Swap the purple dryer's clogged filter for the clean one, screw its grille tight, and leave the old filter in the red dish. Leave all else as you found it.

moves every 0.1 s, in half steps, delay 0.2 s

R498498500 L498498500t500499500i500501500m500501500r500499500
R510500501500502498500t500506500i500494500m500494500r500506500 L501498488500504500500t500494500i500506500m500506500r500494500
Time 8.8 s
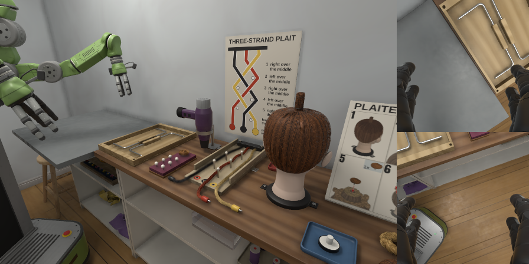C520 R384543403538590520552497414126t518426647i518574647m482574647r482426647e294524404 L402544534517598491525487404126t518574647i518426647m482426647r482574647e325512516

R530502505498506498500t500512500i500489500m500489500r500511500e508500499 L505496472502508500500t500488500i500512500m500512500r500488500e509506493
R559502510497516494500t500511500i500489500m500489500r500511500 L515492445502516502500t500489500i500512500m500512500r500488500e517502486
R591498517497526488500t500509499i500490499m500490499r500511499 L528490416504524502500t500491500i500511500m500511500r500489500
R594488527500540476500t500506500i500489500m500489500r500511500 L538488395504530504500t500494500i500511500m500511500r500489500
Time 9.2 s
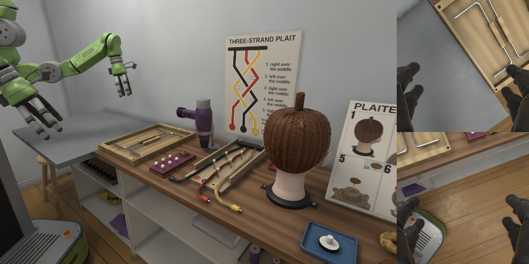C520 R391544404541590517547495412111t518437647i518563647m482563647r482437647e298523404 L404543528515598490519488403110t518563647i518437647m482437647r482563647e326513515

R571472535505554464500t500505500i500489500m500489500r500511500 L541488383504532504500t500495500i500511500m500511500r500489500
R520456538510560457500t500505500i500488500m500488500r500512500 L540486379504532502500t500495500i500511500m500511500r500489500
R466442539514560455500t500507500i500489500m500489500r500511500 L538484379504530502500t500493500i500511500m500511500r500489500
R439442528514548461500t500508500i500489500m500489500r500511500 L538482379504530502500t500492500i500510500m500510500r500490500e549462452
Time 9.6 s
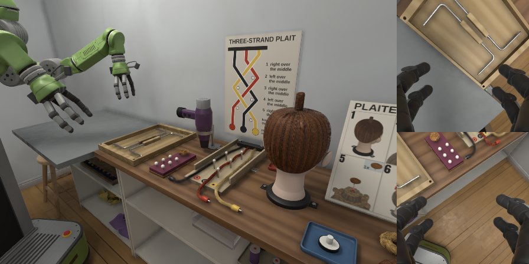C520 R406539410561579502513492401091t518444647i518551647m482551647r482450647e300527408 L412541505510599491497491400090t518556647i518450647m482450647r482550647e334508507

R442454517511532471500t500508500i500488500m500488500r500512500e436526500 L538484377502530502500t500491500i500505500m500505500r500495500e547448450
R463476507506516482500t500509500i500488500m500488500r500512500e466520499 L538484375502528500500t500491500i500504500m500504500r500496500e547450446
R486494503503506494500t500509500i500488500m500488500r500512500e490514499 L538488375504528500500t500500499i500501500m500501500r500499500
Rt500509500i500488500m500488500r500512500 L538482375504528500500t500496499i500514498m500514498r500486498
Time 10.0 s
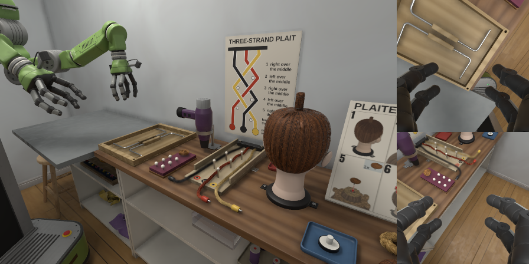C520 R396529414576565490487499401067t518454647i518537647m482537647r482463647e286532409 L420538480505600493476494403071t518545647i518458647m482458647r482542647e344499496

Rt500511500i500489500m500489500r500511500 L532482374504528502500t500498500i500501500m500501500r500499500
Rt500512500i500494500m500494500r500506500 L526476374504528500500t500493500i500507499m500507499r500493499
Rt500512500i500495500m500495500r500504500e502498500 L520476375504526500500t500497501i500494501m500494501r500506501e547464426
Rt500502499i500497499m500497499r500503499 L517476379504526498500t500499500
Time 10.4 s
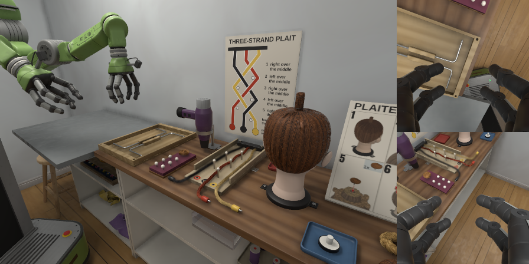C520 R396529414576565489486500401041t518467647i518524647m482524647r482476647e286532409 L427535453501600496457497410061t518541646i518464646m482464646r482536646e355489482

Rt500508498i500485496m500485496r500514496 L515476385502526498500
Rt500503500i500499500m500499500r500501500 L511480407502522500500i500498500m500498500r500502500
L506486436500514500500
Rt500501501i500502501m500502501r500498501 L503490466498508498500
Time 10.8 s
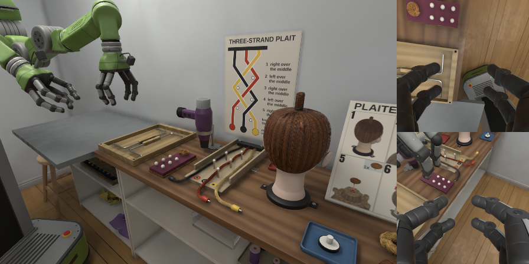C520 R396529414576565489486500401025t518476646i518517645m482517645r482483645e286532409 L430530428499600501441500420064t518540647i518460647m482460647r482540647e363478467

Rt500502501i500503501m500503501r500497501
Rt500502500i500502500m500502500 L498498502
hold
L498500502500500500500
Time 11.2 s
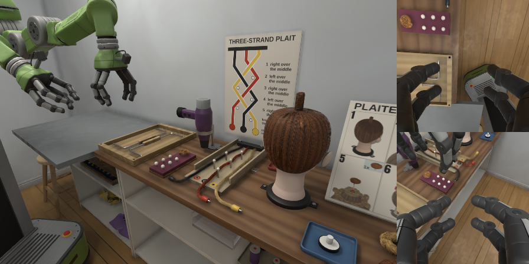C520 R396529414576565489486500401027t518478647i518520647m482520647r482479647e286532409 L430529425500600500439500421064t518540647i518460647m482460647r482540647e364475464

hold
hold
hold
R496498504
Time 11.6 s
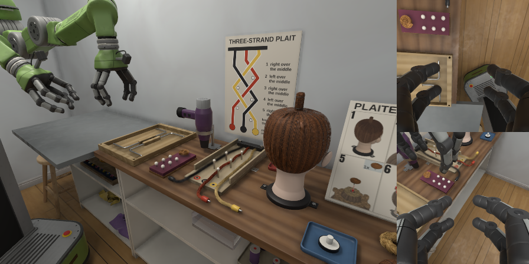C520 R396529414576565489486500401028t518478647i518522646m482522646r482479647e286532409 L430530425500600500439500421064t518540647i518460647m482460647r482540647e364475464

hold
hold
hold
hold
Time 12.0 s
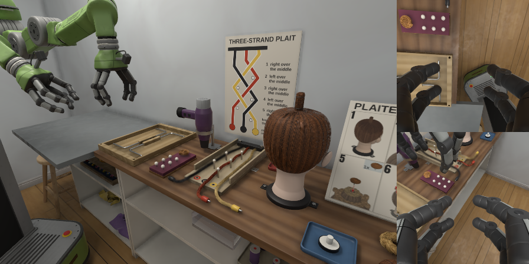C520 R396529414576565489486500401028t518478647i518522646m482522646r482479647e286532409 L430530425500600500439500421064t518540647i518460647m482460647r482540647e364475464

B502496503
B505491509
B509484516
B512477522
B516471527
B520466533
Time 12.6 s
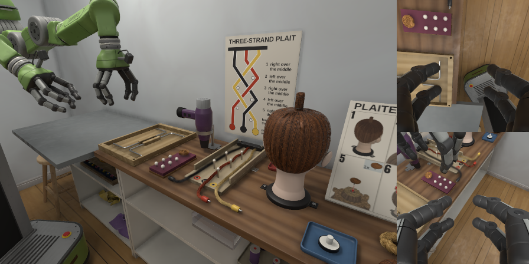C520 R400529414576564492490500400028t518478647i518522646m482522646r482479647e290532403 L434529426500600500442500419064t518540647i518460647m482460647r482540647e366475461

B523460539
B526455544
B529451548
L498498500 B531447551
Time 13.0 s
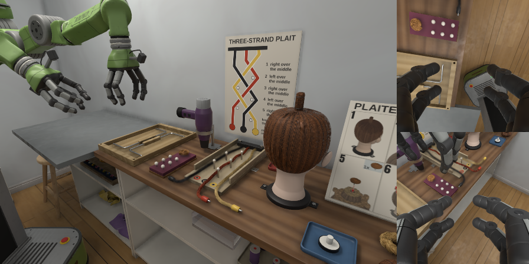C520 R410529411576565500500500400028t518478647i518522646m482522646r482478647e304532389 L442529426500600500450500414064t518540647i518460647m482460647r482540647e373475455

B533444555
B535441558
B537439561
B538437562
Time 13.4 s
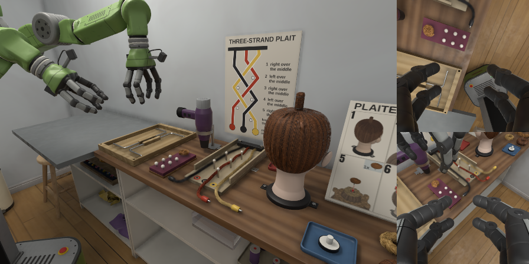C520 R426529409576565511515500401028t518478647i518522646m482522646r482478647e325532371 L456529430500600500464500407064t518540647i518460647m482460647r482540647e383475447

B539436563
B539435563
B539435564
B538437562
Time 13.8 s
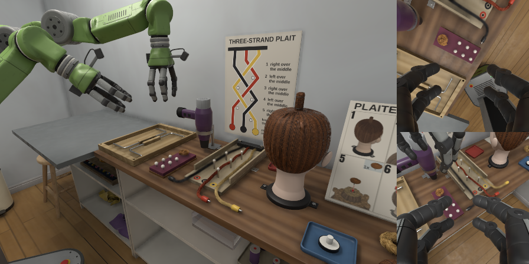C520 R445529411572565525532500405028t518478647i518522646m482522646r482478647e354532355 L471529436500600500481500402064t518540647i518460647m482460647r482540647e396475440

B537439561
B536441558
B534443556
B532446553
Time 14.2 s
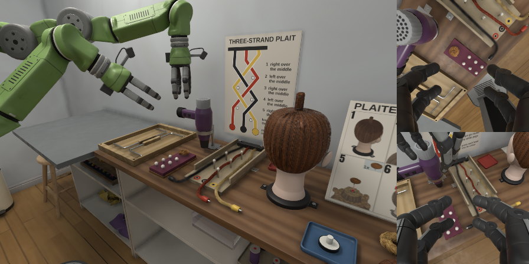C520 R464529416567565537549500413028t518478647i518522646m482522646r482478647e383532344 L485529445500600500499500400064t518540647i518460647m482460647r482540647e410475436

B529450549
B527454544
B523459539
B520465535
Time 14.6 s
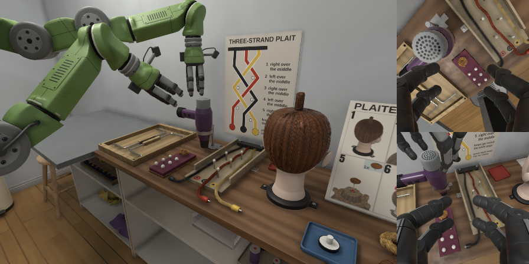C520 R481529423559565548563500422028t518478647i518522646m482522646r482478647e409532340 L497530456500600500515500401064t518540647i518460647m482460647r482540647e422475434

B517471529
B514476523
B510482517
R497498499 B506489511
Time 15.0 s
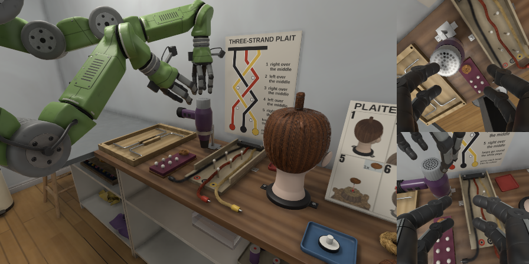C520 R488529428555565552569500427028t518478647i518522646m482522646r482478647e424532339 L501529462500600500523500403064t518540647i518460647m482460647r482540647e429475434

hold
hold
hold
hold
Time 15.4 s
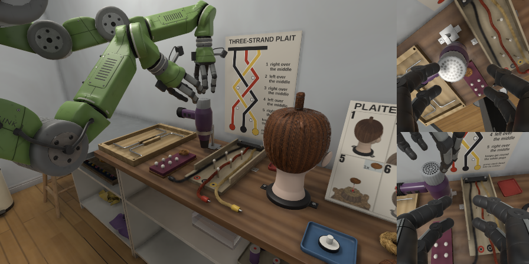C520 R490529430554565554571500429028t518478647i518522646m482522646r482478647e428532339 L503529464500600500526500403064t518540647i518460647m482460647r482540647e431475434

hold
hold
hold
hold
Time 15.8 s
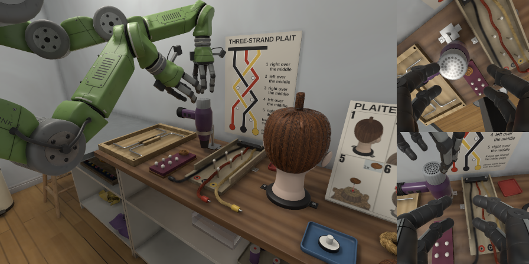C520 R490529430554565554571500429028t518478647i518522646m482522646r482478647e428532339 L502530464500600500526500403064t518540647i518460647m482460647r482540647e431475435

hold
L493504504i500501500m500501500r500499500
Re501498502 L492512510t500495500i500507499m500507499r500493499e500516507
Re501496502 L492524517t500498500i500501500m500501500r500499500e500528512
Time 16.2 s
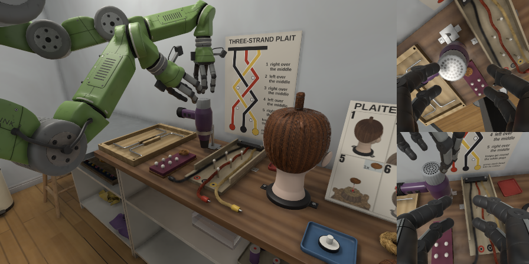C520 R490529430554565554571500429028t518478647i518522646m482522646r482478647e428532339 L502529464500600500526500403064t518540647i518460647m482460647r482540647e431475435

L489534521t500493499i500509499m500509499r500491499e497530511
Re502500503 L492540517t500499500i500500501m500500501r500500501e497528511
L493540511t500499500i500499500m500499500r500501500
L494536506i500497500m500497500r500503500
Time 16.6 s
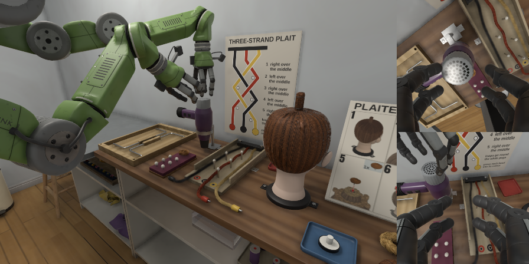C520 R490529430554565554571500429028t518478647i518522646m482522646r482478647e428532339 L501535468500600500526500403053t518535646i518466646m482466646r482534646e430481437

L496530500
L496524498
L497514499
hold
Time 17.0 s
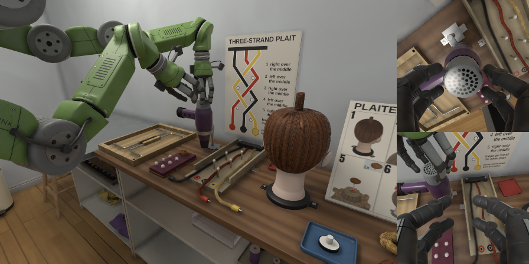C520 R490529430554565554571500429028t518478647i518522646m482522646r482478647e428532339 L501543469500600500526500403056t518536646i518464647m482464647r482536647e430485437

hold
hold
hold
hold
L493498497
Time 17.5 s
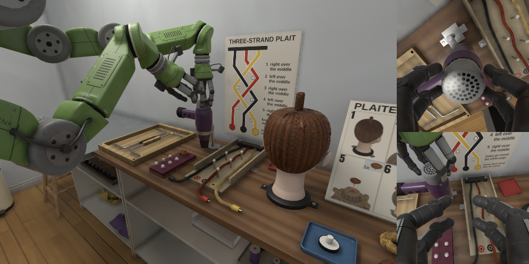C520 R490529430554565554571500429028t518478647i518522646m482522646r482478647e428532339 L501544469500600500526500403056t518536646i518464646m482464646r482536646e430485437

L491498496
hold
L494498499
hold
hold
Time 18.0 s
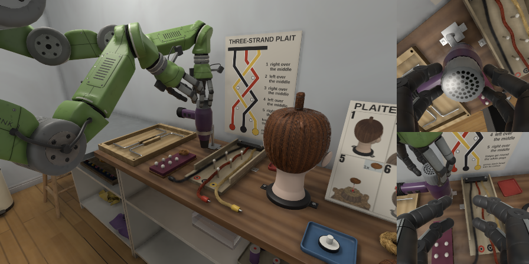C520 R490529430554565554571500429028t518478647i518522646m482522646r482478647e428532339 L500544469500600500526500403056t518536646i518464646m482464646r482536646e430486437

L499498498t500496500i500504500m500504500r500496500
L500498500500498500500t500495500i500505500m500505500r500495500
L500498500i500505500m500505500r500495500
Lt500495500i500505500m500505500r500495500
Lt500495500i500505500m500505500r500495500
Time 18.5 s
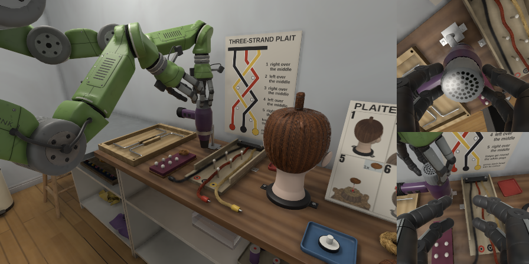C520 R490529430554565554571500429028t518478647i518522646m482522646r482478647e428532339 L501544469500600500527500404049t518532646i518467647m482467647r482533647e430485437

L496498498500492500500t500500501i500505500m500501500r500495500
L496498498500454500500t500494499i500509498m500509498r500491498
L496498498500412500500t500482494i500525492m500526492r500476492
L497498499502390499500t500472489i500538484m500540483r500463484
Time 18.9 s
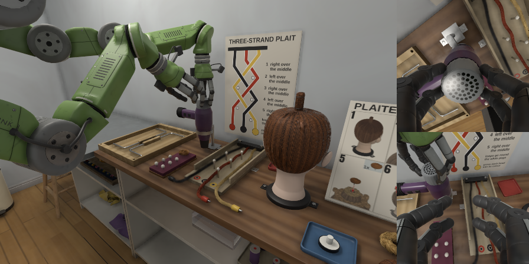C520 R490529430554565554571500429028t518478647i518522646m482522646r482478647e428532339 L501544469500600500532500405045t518530647i518470647m482469647r482530647e431485437

L497496499502386499500t500471488i500541481m500541481r500461482
L496496498502386499500
L497496499500384500500
L497496499500384500500m500539482
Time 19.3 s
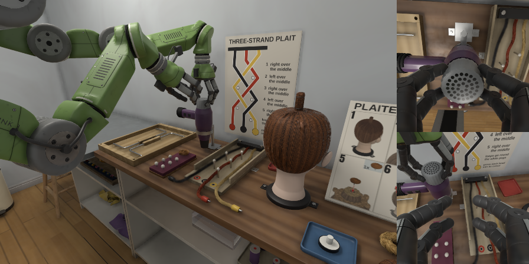C520 R490529430554565554571500429028t518478647i518522646m482522646r482478647e428532339 L501544469500600500589500454038t519527646i518472646m482472646r482527646e431489437

L496496498502386499500t499473489
L496496498502386499500
L496496498500386500500
L496496498500386500500
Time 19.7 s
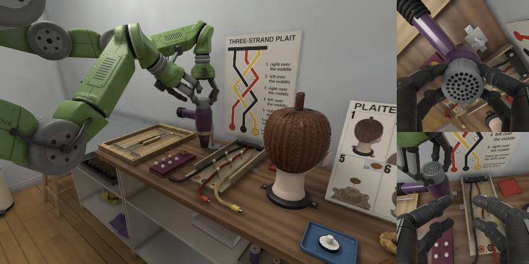C520 R490529430554565554571500429028t518478647i518522646m482522646r482478647e428532339 L501544469500600501594500535038t519527646i518472646m482472646r482527646e431490437

L496496498500386500500
L496496498500386500500
L496496498500386500500
L496496498500386500500
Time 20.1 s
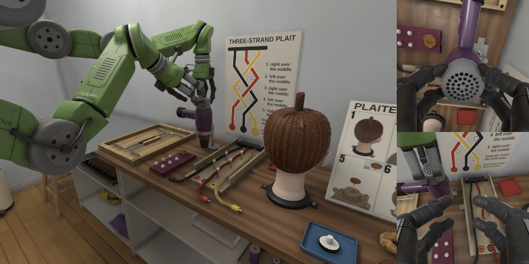C520 R490529430554565554571500429028t518478647i518522646m482522646r482478647e428532339 L501544469500600500538500593038t519527646i518472646m482472646r482527646e431490437

L496496498500386500500
L496496498500386500500
L496496498500384500500
L496496498500384500500
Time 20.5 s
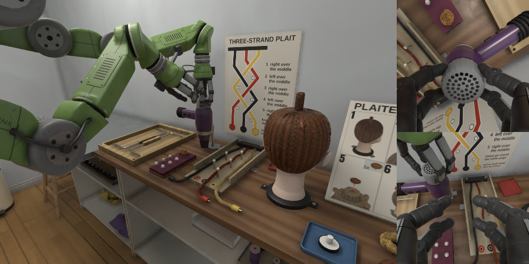C520 R490529430554565554571500429028t518478647i518522646m482522646r482478647e428532339 L501544469500600500458500591038t519527646i518472646m482472646r482527646e431491437

L496496498500386500500
L496496498500386500500
L496496498500386500500t499479492i501531488m501531488r501470488
L496496498500386500500t500493498i500511497m500511497r500489497
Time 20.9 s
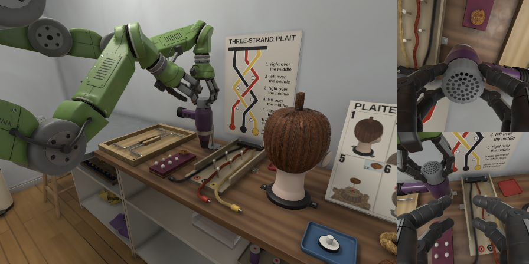C520 R490529430554565554571500429028t518478647i518522646m482522646r482478647e428532339 L501544469500600500405500530038t519527646i518472646m482473646r482527646e431491437

L496496498500386500500t500501500i500499500m500499500r500500501
L496496498500386500500t500501500i500499500m500499500r500501500
L496496498500392500500t500501500i500499500m500499500r500501500
L496498498500430500500t500501500i500498500m500498500r500501500
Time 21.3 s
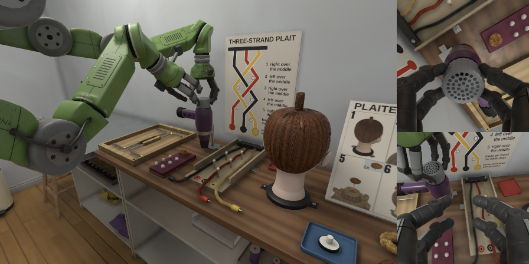C520 R490529430554565554571500429028t518478647i518522646m482522646r482478647e428532339 L501544469500600500419500442043t520529646i518470646m482470646r482530647e431491437

Lt500505500i500495500m500495500r500505500
Lt499510500i500490500m500491500r500509500
L497498499500508500500t499508500i500492500r500509500
L497498499500546500500i500496500m500496500r500505500
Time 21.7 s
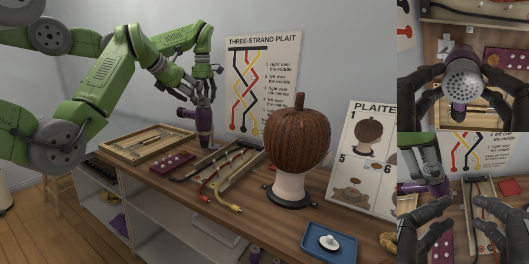C520 R490529430554565554571500429028t518478647i518522646m482522646r482478647e428532339 L501543469500600500441500420049t520532646i518467646m482467646r482532646e431491437

L494498499499588498500
L494500499499612498500
L496498500500616500500
L494498499500616500500
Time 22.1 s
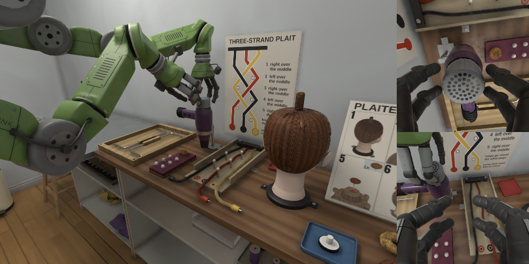C520 R490529430554565554571500429028t518478647i518522646m482522646r482478647e428532339 L501543469500600499413500451061t519539646i518461646m482462646r482539646e431491438

L496498498500614500500
L496500498500614500500
L496496498500616500500
L494498499500616500500
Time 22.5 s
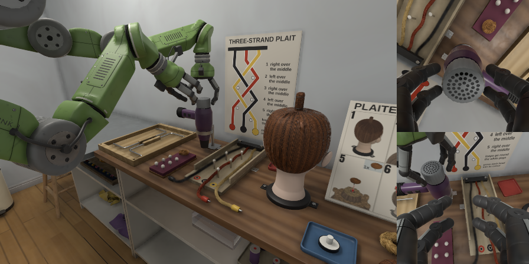C520 R490529430554565554571500429028t518478647i518522646m482522646r482478647e428532339 L501544469500600499405500531061t519539646i518461646m482462646r482539646e431489438

L494498499502614499500
L494498499500616500500
L496500498500616500500
L497496499500614500500
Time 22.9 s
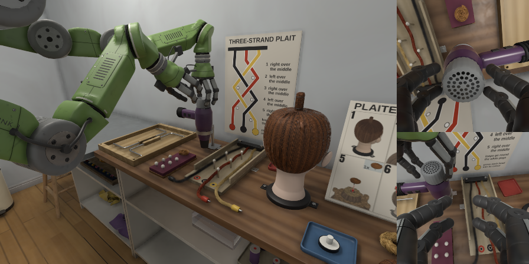C520 R490529430554565554571500429028t518478647i518522646m482522646r482478647e428532339 L501544469500600500460500592061t519539646i518461646m482462646r482539646e431489437

L496500498500614500500t500497500i500503500m500503500r500497500
L496496498500616500500t500495500i500505500m500505500r500495500
L494498499500616500500
L494498499499616498500t500495500i500505500m500505500r500495500
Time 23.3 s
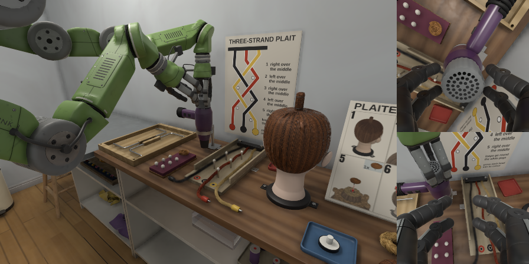C520 R490529430554565554571500429028t518478647i518522646m482522646r482478647e428532339 L501543469499600500541500591059t519537646i518463646m482463646r482538646e431487437

L494500499499606498500t500496500i500505500m500505500r500495500
L496498498502568499500t500496500i500505500m500505500r500495500
L497498499502526499500t500496500i500505500m500505500r500495500
Lt500499500i500500501m500499500r500495500
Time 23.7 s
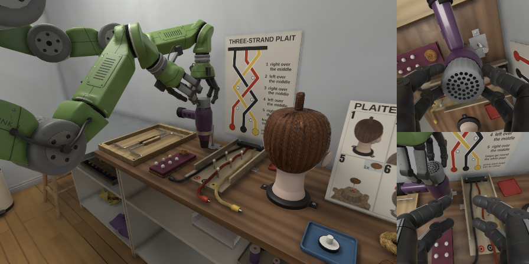C520 R490529430554565554571500429028t518478647i518522646m482522646r482478647e428532339 L501543469500600500594500533046t519531646i518469646m482469646r482531647e430485437

Li500501500m500501500r500499500
L496498500500492500500t500489498i500518496m500517496r500484496
L494498499500454500500t500478493i500534487m500534488r500469488
L494498499500412500500t500470488i500543480m500543480r500459481
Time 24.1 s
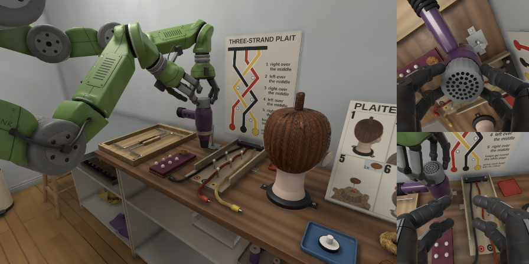C520 R490529430554565554571500429028t518478647i518522646m482522646r482478647e428532339 L501543469500600500595500532046t519530646i518469647m482469646r482529647e430485437

L497498499500390500500m500541481
L497496499500388500500i500540481m500539482
L494496499500386500500t499473489
L496496498500386500500
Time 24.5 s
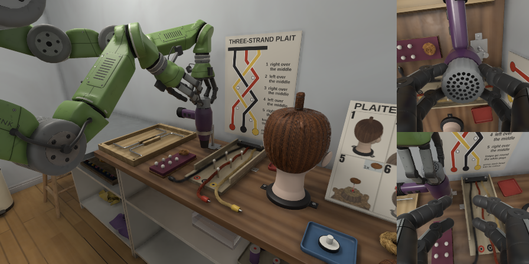C520 R490529430554565554571500429028t518478647i518522646m482522646r482478647e428532339 L501544469500600500559500581039t520527646i518472646m482473646r482527646e431487437

L496496498500386500500
L496496498500386500500
L496496498500386500500
L496496498500388500500
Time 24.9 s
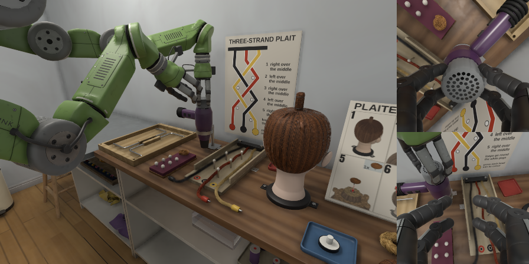C520 R490529430554565554571500429028t518478647i518522646m482522646r482478647e428532339 L501543469500600500480500598039t520527646i518472646m482473646r482527646e431489437

L496496498500386500500
L496496498500386500500
L496496498500386500500
L496496498500386500500t499479493i500532488m500531488r500469488
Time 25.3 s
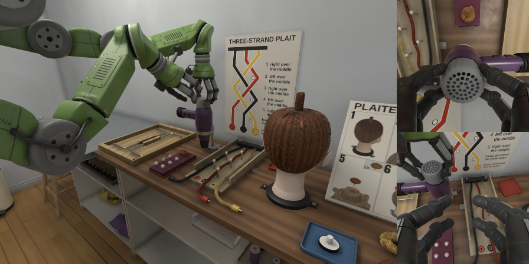C520 R490529430554565554571500429028t518478647i518522646m482522646r482478647e428532339 L501543469500600500415500553039t520527646i518472646m482473646r482527646e431490437

L496496498500386500500t500493498i500511497m500511497r500489497
L496496498500388500500t500501500i500499500m500499500r500500501
L496496498500388500500t500501500i500499500m500499500r500501500
L496496498500394500500t500501500i500498500m500499500r500501500
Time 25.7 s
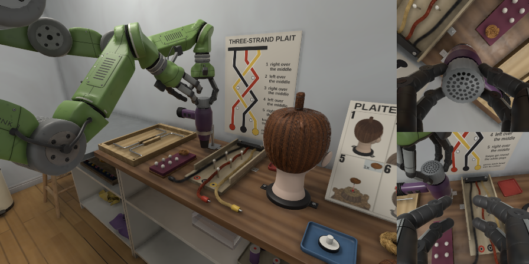C520 R490529430554565554571500429028t518478647i518522646m482522646r482478647e428532339 L501543469500600500404499474041t520529646i518471646m482472646r482529646e431490438

L496498498502432499500t500501500i500498500m500499500r500501500
L496498498502472499500t500505500i500494500m500495500r500505500
Lt499509500i500492500m500490500r500509499
L496498498499508498500t499507500m500492500r500509499
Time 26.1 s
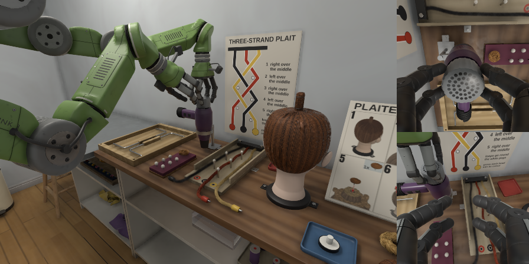C520 R490529430554565554571500429028t518478647i518522646m482522646r482478647e428532339 L501543469500600500436500423048t520532646i518468646m482469646r482532647e431491437

L494500499500548500500r500505500
L496500500500590500500m500499500r500501500
L496498498500610500500
L496498498500614500500
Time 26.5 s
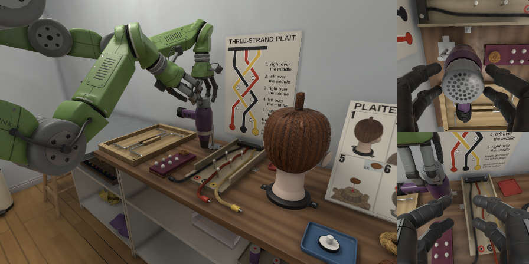C520 R490529430554565554571500429028t518478647i518522646m482522646r482478647e428532339 L501543469500600500421500439061t519538646i518462646m482461646r482540646e431491437

L494498499500616500500
L494498499500616500500
L494498499500614500500
L496500498500614500500
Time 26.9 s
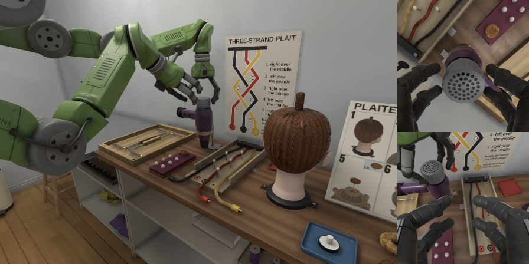C520 R490529430554565554571500429028t518478647i518522646m482522646r482478647e428532339 L501543469500600500401500517061t519539646i518462646m482461646r482539646e431490437

L497498499500616500500
L496498498500616500500
L496496498500616500500
L494498499500614500500e499496498
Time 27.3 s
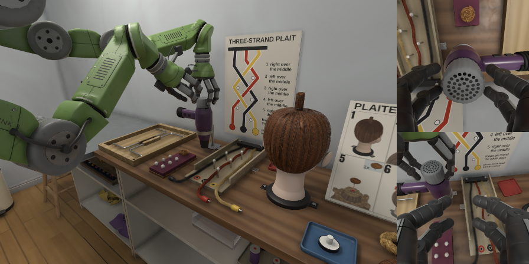C520 R490529430554565554571500429028t518478647i518522646m482522646r482478647e428532339 L501543469500600500446500584061t519539646i518462646m482461646r482539646e431488437

L494498499500614500500
L494498499500616500500
L496498498500616500500
L497498499502614499500
